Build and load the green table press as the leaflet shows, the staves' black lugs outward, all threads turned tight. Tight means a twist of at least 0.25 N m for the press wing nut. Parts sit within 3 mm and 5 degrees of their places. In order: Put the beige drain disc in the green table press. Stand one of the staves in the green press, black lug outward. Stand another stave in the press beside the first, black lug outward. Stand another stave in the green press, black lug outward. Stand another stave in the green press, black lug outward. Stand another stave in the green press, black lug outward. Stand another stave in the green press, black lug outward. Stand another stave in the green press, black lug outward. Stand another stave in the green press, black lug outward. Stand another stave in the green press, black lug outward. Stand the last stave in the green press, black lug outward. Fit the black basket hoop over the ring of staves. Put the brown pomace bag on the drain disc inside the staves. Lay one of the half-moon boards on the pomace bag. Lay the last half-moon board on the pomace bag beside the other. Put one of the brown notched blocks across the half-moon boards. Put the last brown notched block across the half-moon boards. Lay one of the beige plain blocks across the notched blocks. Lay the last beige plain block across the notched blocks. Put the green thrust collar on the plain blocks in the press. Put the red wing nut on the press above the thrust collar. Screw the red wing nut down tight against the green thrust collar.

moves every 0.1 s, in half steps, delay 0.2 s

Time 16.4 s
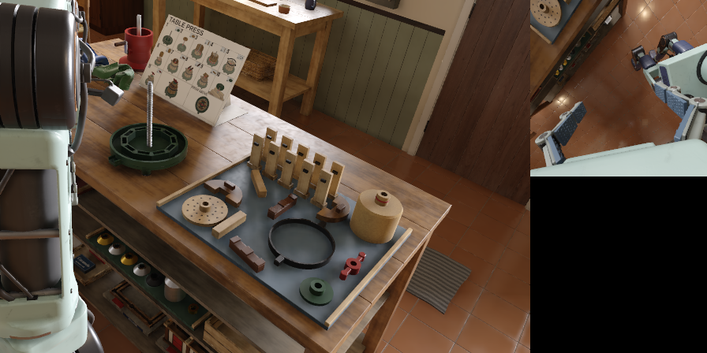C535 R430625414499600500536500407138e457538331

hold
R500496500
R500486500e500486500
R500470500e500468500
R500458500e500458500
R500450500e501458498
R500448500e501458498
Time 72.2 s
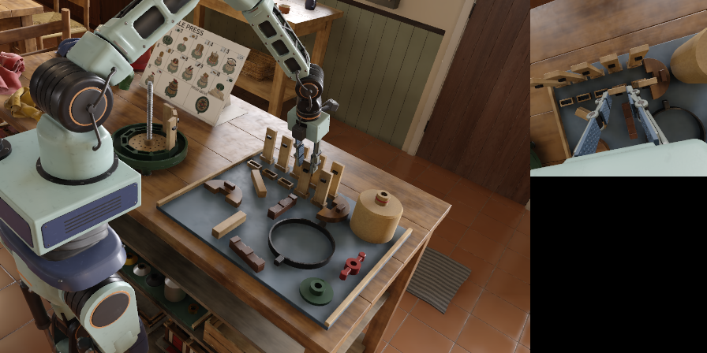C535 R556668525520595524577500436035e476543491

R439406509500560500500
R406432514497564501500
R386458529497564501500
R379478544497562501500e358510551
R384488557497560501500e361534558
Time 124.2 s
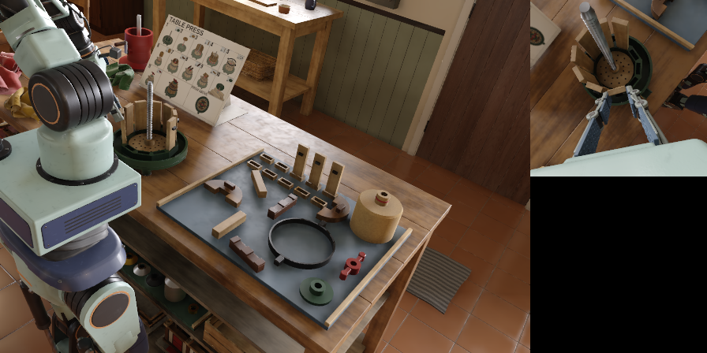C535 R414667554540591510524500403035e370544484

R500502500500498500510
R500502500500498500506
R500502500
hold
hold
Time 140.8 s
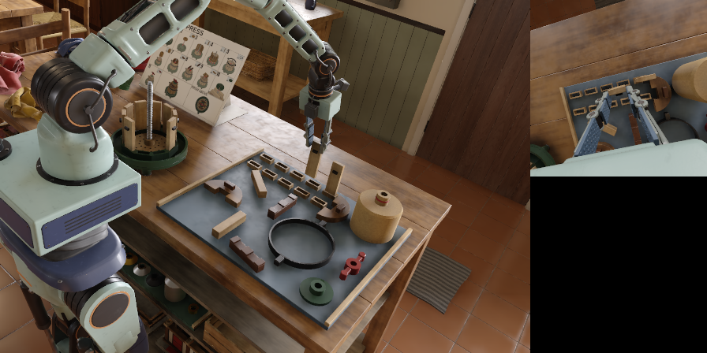C535 R559661538517596523580500440035e483547488

R368464499499480502500
R368472499499482502500
R366482500499482502500
R363488501499482502500
R363494501499482502500
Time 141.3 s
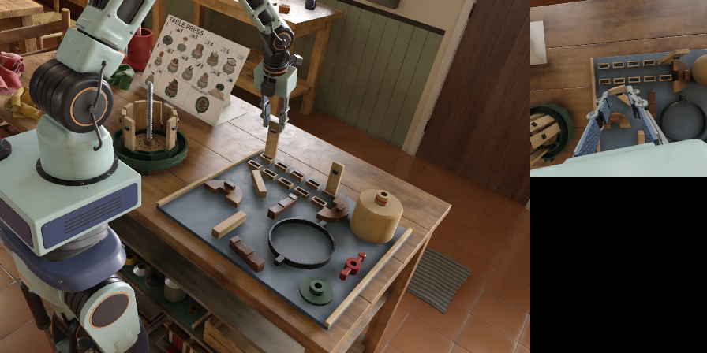C535 R525650538514596526589500454035e463526480

R364500499499484502500
R364502499499484502500
R364502499499484502500
R366502500500484500500
R366502500502482501500
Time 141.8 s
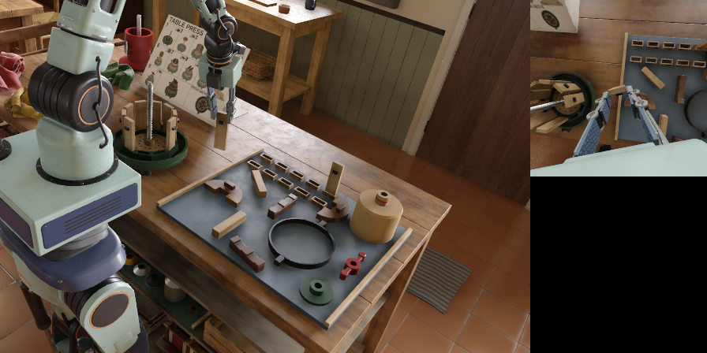C535 R488649538510596528595499469035e447516472

R366502500501480503500
R368504499499480502500
R366510500499480502500
R377518501502480501500
R416534501502484501500
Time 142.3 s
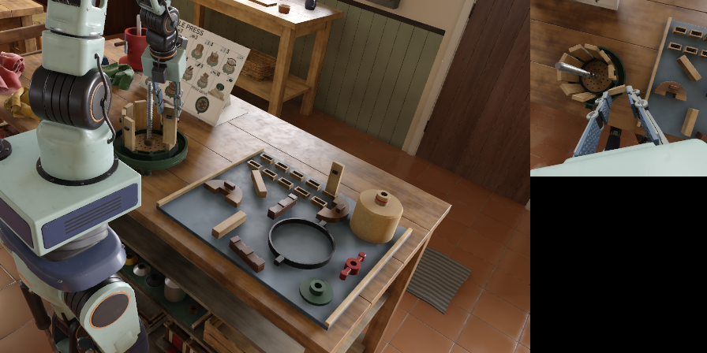C535 R448650537505595530599499487035e431512466

R461548500
R488536501
R500512500
hold
hold
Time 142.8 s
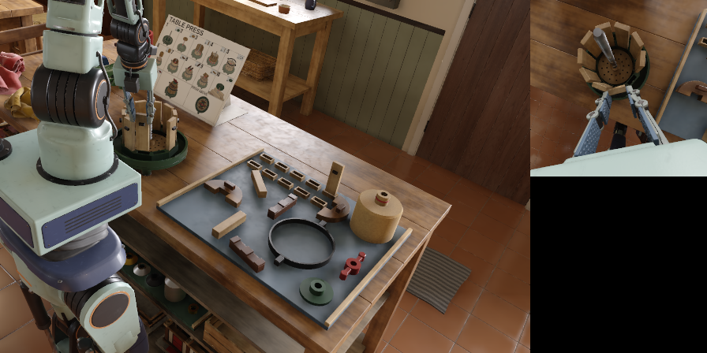C535 R436658537502595530600500494035e429514472

R501504503500498500500
R504506502
R502508501502498501500
R500512500
R500516500
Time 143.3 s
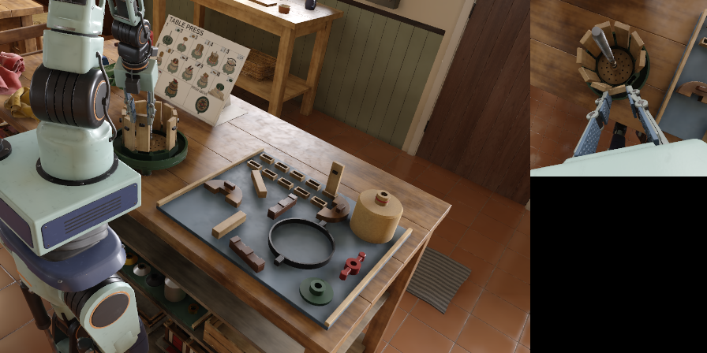C535 R436659537502595531600500495035e430515473

R499516502
R500510500
hold
hold
R500508500
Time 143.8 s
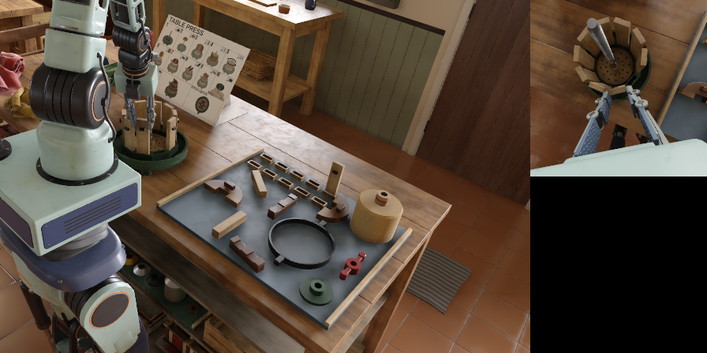C535 R436662537502595531600500495035e432516477

R500518500
R499522502
R499520502
R499512502
hold
hold
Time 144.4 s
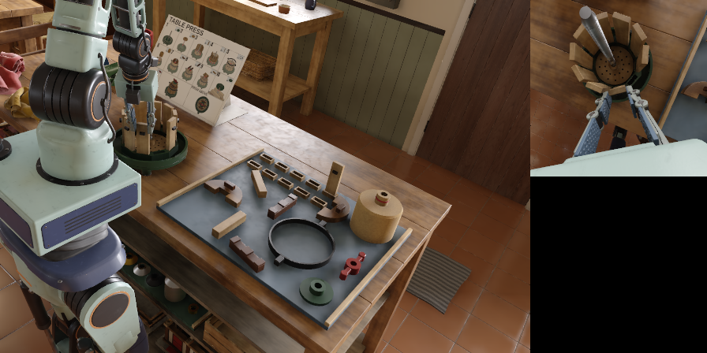C535 R436666538502595531600500495035e433518481

R500504500500500500510
R500504500500500500506
R500502500
hold
R500488496
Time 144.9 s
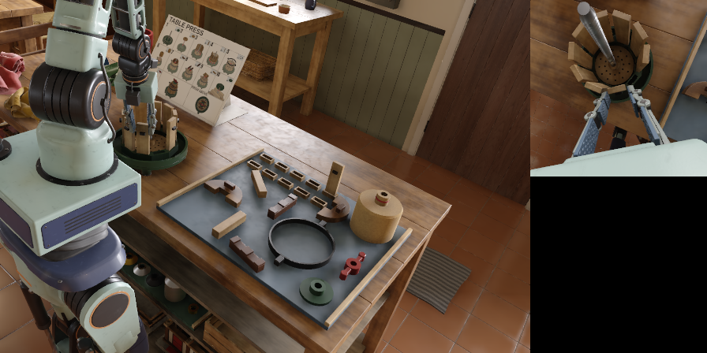C535 R436667538502595531600500495041e433519481

R499468488
R499452484
R499450484
R500466487
R500486496
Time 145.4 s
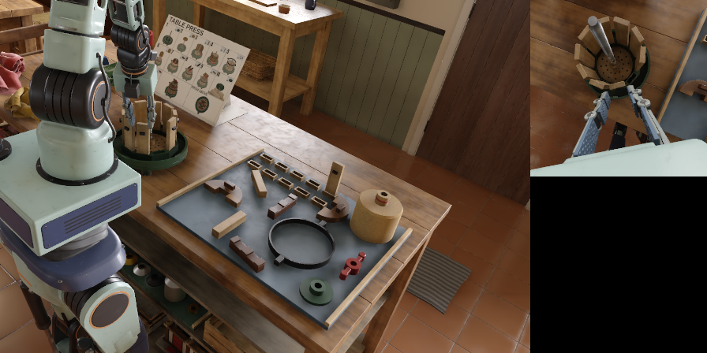C535 R436659535502595532600500495041e431515474

hold
hold
R500500500
R505500498500500500513
R536500499500504500500
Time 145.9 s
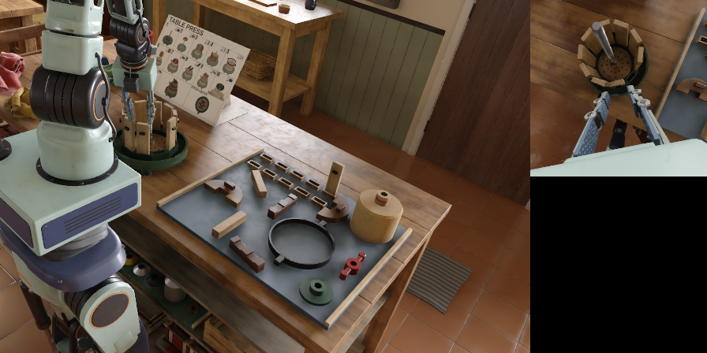C535 R436656534502595531600500495041e430513469

R572502496500510500500
R606504494502514501500
R628506490502516501500
R637506490502518501500
R641506490501520498500e564514500
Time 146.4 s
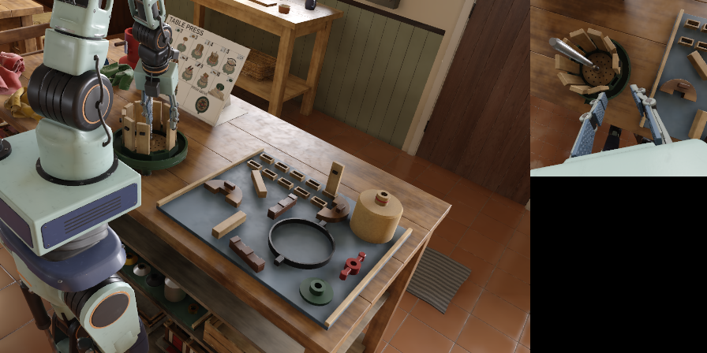C535 R454657533504595532599500487054e438513468

R639506489501520498500e556516502
R641506490501520498500
R642506488503520499500
R639506489503518497500
R641506490502518496500
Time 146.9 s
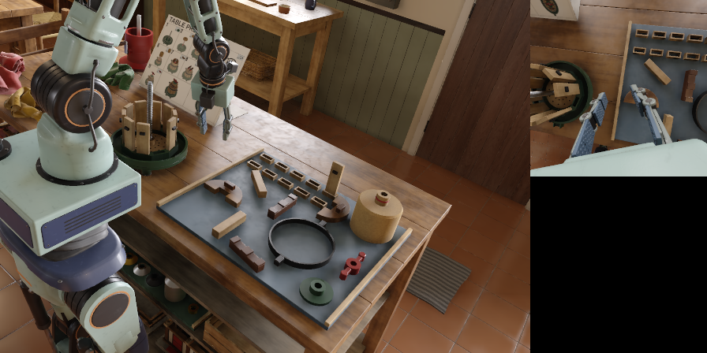C535 R492658531509594532596501470054e457518468

R637506490501520498500
R638504491501520498500
R641504490502520496500
R637506490503518497500
R638506491503520497500
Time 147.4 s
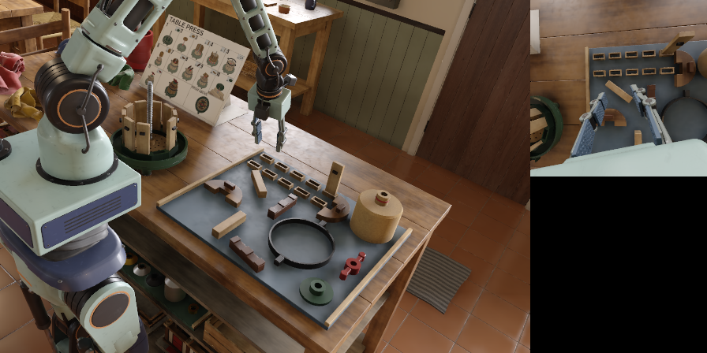C535 R530660528515594531589501454054e473526468

R642506488502520496500
R634504491502518496500
R611502493502516496500
R579502495501512498500
R543500498
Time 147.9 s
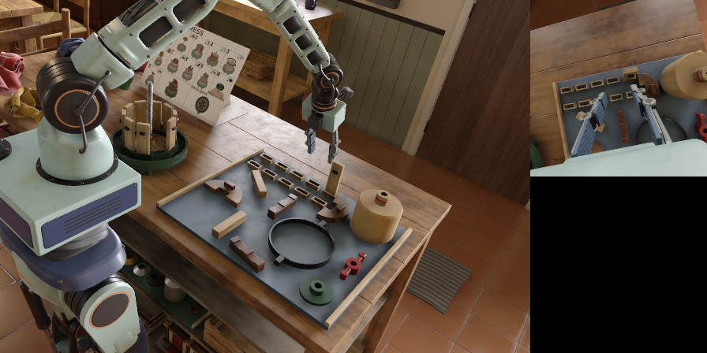C535 R566662525521593529580501440054e489541471

R513500500
R499500502
hold
hold
hold
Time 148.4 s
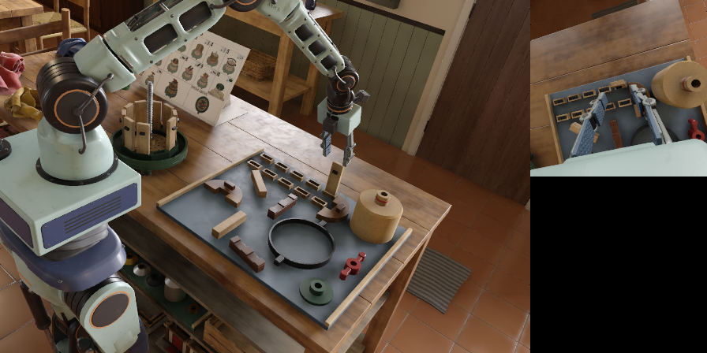C535 R574662525523593528578500437054e493547472

R507524508503500499500
R513550515
R515554516
R511538514501502498500
R506520507
hold
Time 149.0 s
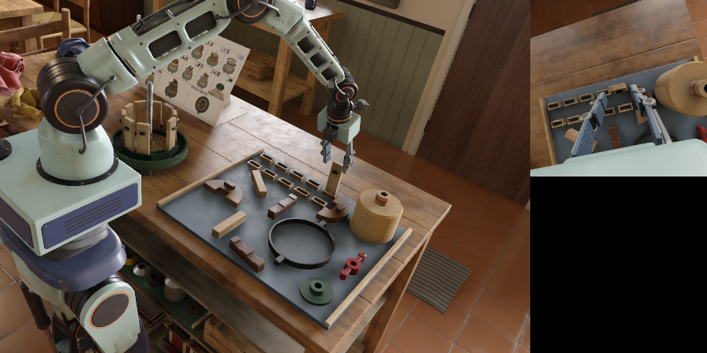C535 R576670527523593529578501437054e497553474

hold
R498500499500500500460
R500500500500500500460
R500500500500500500460
R500500500500500500460
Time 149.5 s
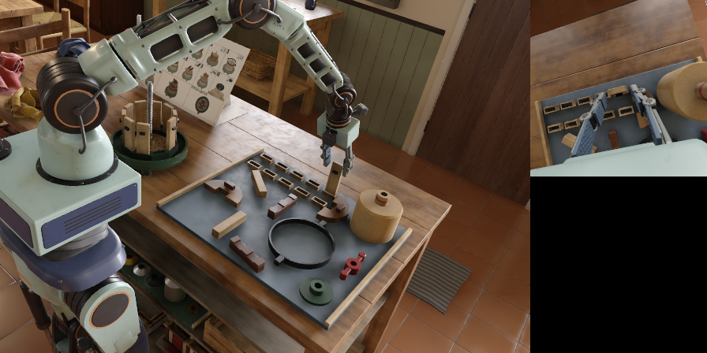C535 R577673528524593529577500436053e497555475

R500500500500500500464
hold
hold
hold
R496472498
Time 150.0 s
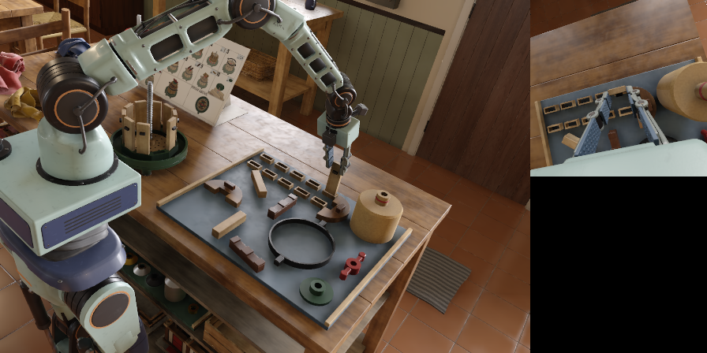C535 R577673528524593529577500436035e497555475

R488444497500496500500e476460495
R450432490500486500500
R407442482500478500500
R380450478500472500500
R370456480501468503500
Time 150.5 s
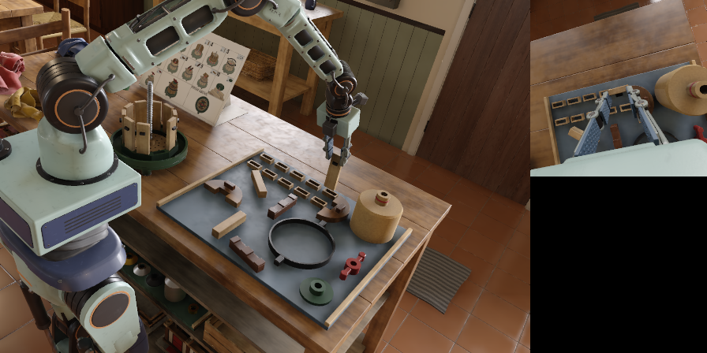C535 R573664527523592531580500440035e493547473

R369466484501468503500
R365472487499466502500
R364478490499466502500
R363482492499466502500
R365488498501466503500
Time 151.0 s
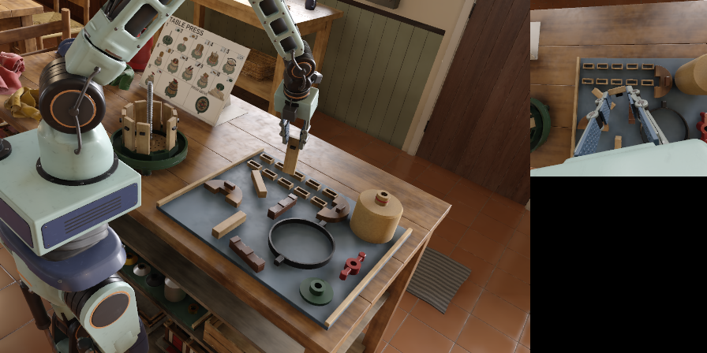C535 R539652522515592537593499464035e478526459

R361494500501464503500
R362498503501464503500
R360500508499462502500
R363502516499462502500
R366504524501460503500
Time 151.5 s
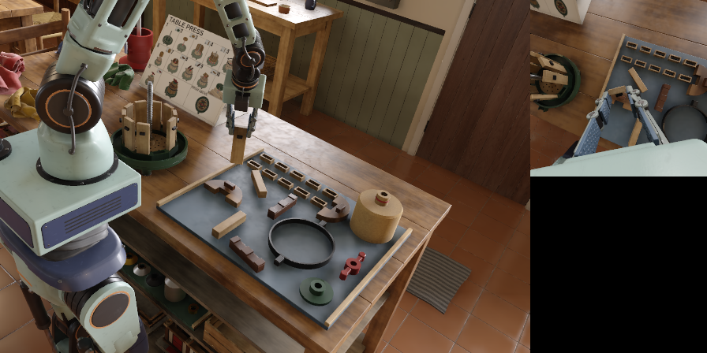C535 R502649521503592540600500495035e464516450

R367506536501456503500
R375506548502456501500
R383510563502454501500
R399516572502454501500
R436534554501468503500
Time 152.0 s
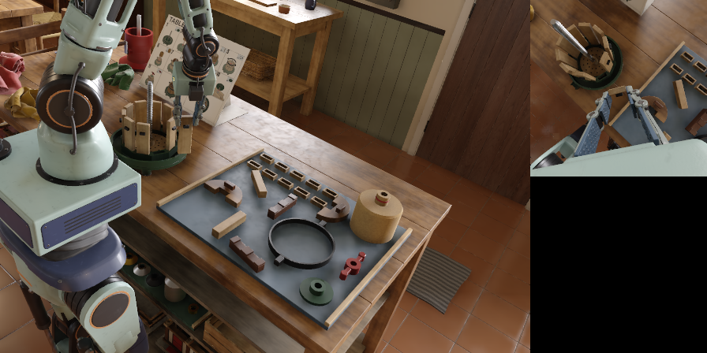C535 R462650531486592537593499536035e459515456

R469548530501486503500
R491536509504496502500
R501512503
hold
hold
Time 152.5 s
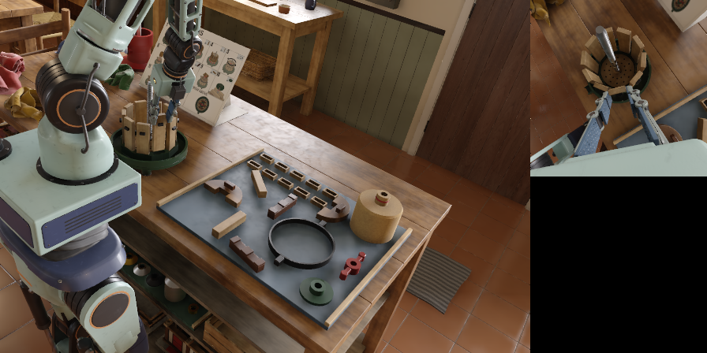C535 R450659540478591535584500554035e466522466

R503502503497500501500
R504506506
R502508505499500502500
R500510500
R501512498
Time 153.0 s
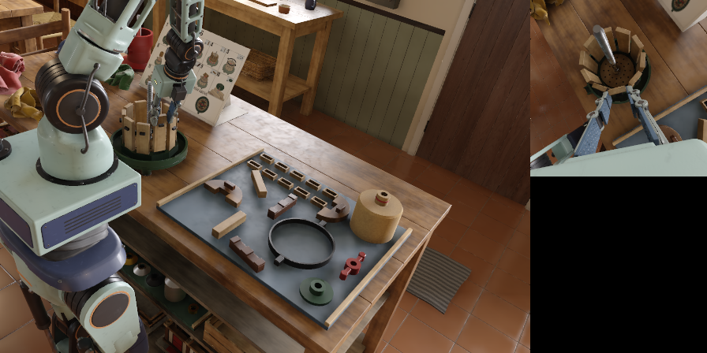C535 R450659541477591534584501554035e466522468

R500514500
R500510500
hold
hold
R500508500
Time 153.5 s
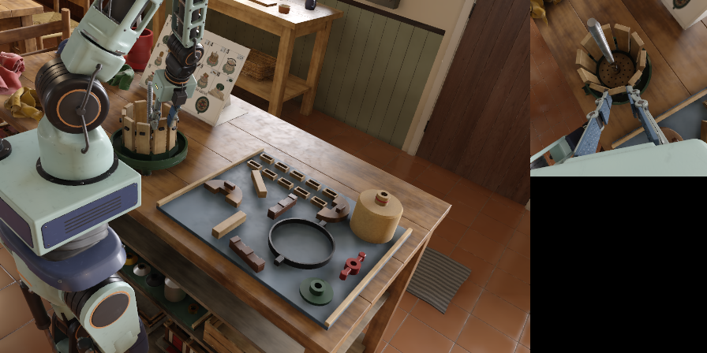C535 R450662541477591534584501554035e469524469

R499518502
R499522502
R500518500
R500512500
hold
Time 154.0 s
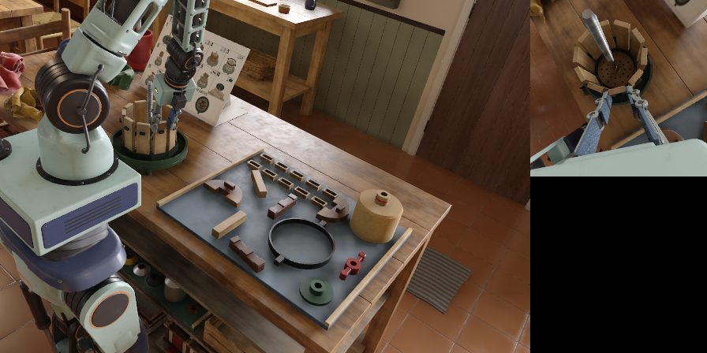C535 R450665541477591534584501554035e471526471

hold
R500502500500498500510
R500502500500498500506
hold
hold
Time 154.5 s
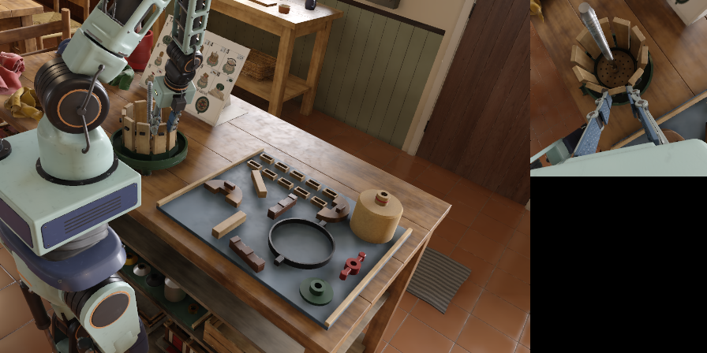C535 R450667541477591534584501554037e472527472

R502488495
R508470488
R510456483
R510454483
R508466486e473476472
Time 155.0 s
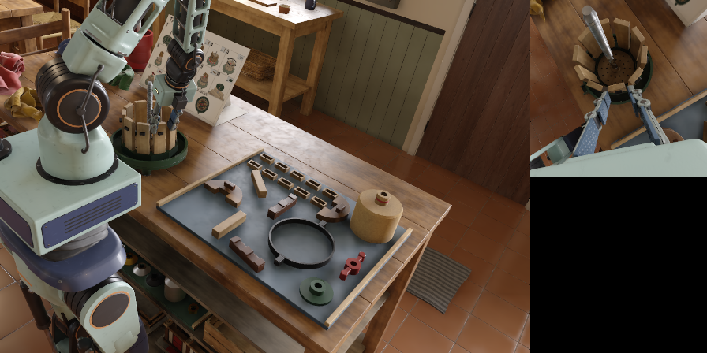C535 R451664540477591534584501554041e471525469

R505484494e483488490
Re496498500
hold
hold
R524508476496498498513
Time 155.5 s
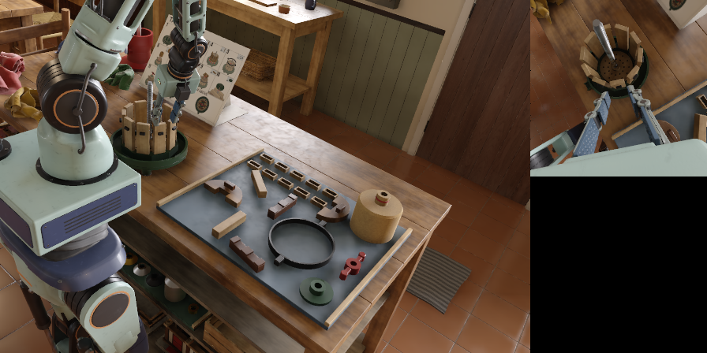C535 R453657537477591534584501554041e466520463

R549516450494496495500
R573522428492494494500
R589528411490490493500
R596532405488490492500
R599532404488490492500
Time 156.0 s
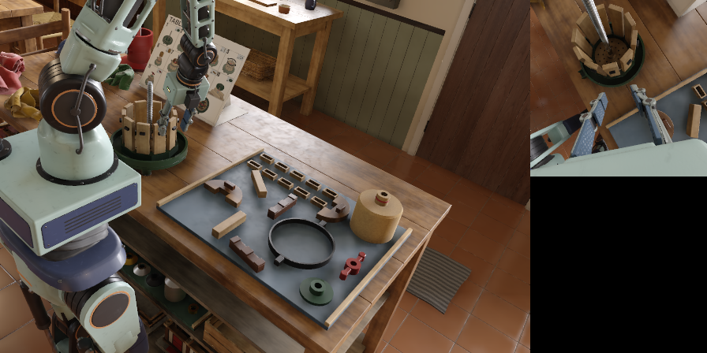C535 R465660526479593529582500558054e470521458

R596530405487490490500
R596530405487490490500
R595530407487490490500
R596530405489490491500
R598530406490490489500
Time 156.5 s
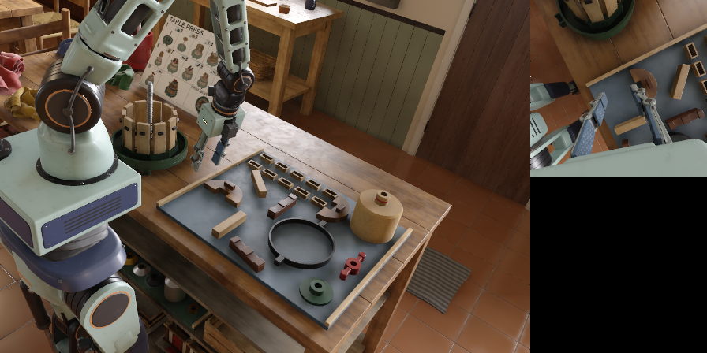C535 R488668503483597519576500565054e477524452

R596530405488490488500
R598530406488490488500
R597530408490492489500
R598530406490492489500
R592528410490490489500
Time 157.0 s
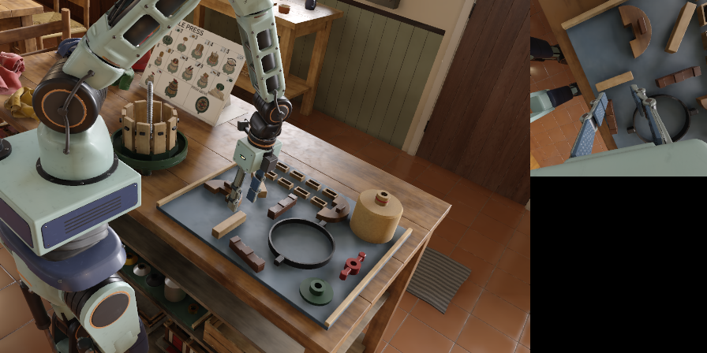C535 R514676477490599508570501572054e486530445

R575524427492492490500
R558518445493494490500
R530508474
R510502492
hold
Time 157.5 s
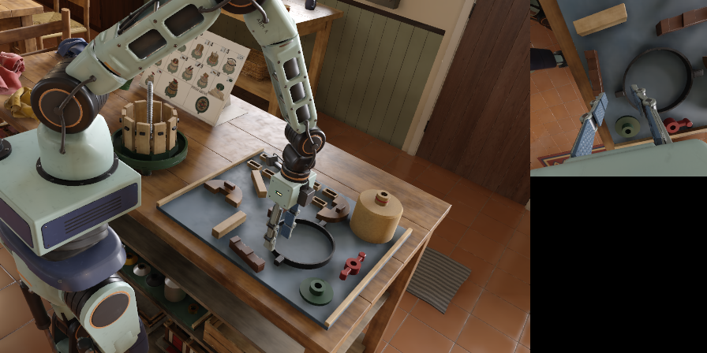C535 R537684455499600501564500577054e495538438

hold
R502526501
R503550499499498497500
R503554499e527534519
R502542501e521528516
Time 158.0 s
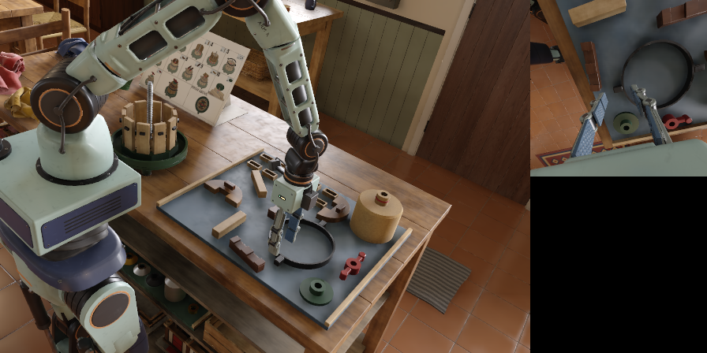C535 R537686454499600500564500577054e496539439

R501522503e512516508
Re503506503
R500500500
R498500499500500500460
R500500500500500500460
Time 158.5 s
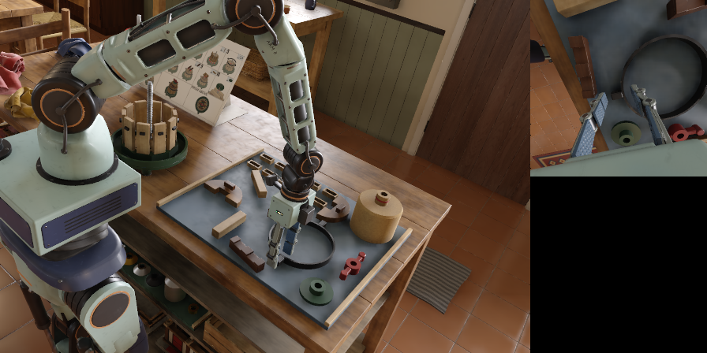C535 R538695454500600500563500577054e501546441

R500500500500500500460
R500500500500500500460
R500500500500500500465
hold
hold
